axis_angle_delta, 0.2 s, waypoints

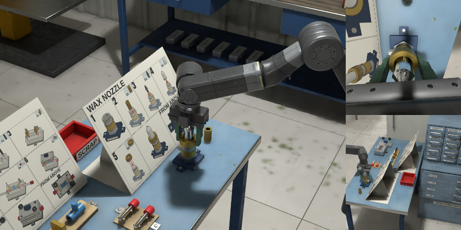R 607 346 90, 0 0 -100, -96 -27 0, 56. Base. Camera -177 1330 1083, 53 -62 -58, -76 -65 -1

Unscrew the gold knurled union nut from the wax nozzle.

position: 0.0 0.0 0.0; rotation: 0.00 0.00 1.00 27.5; gripper: 4.6
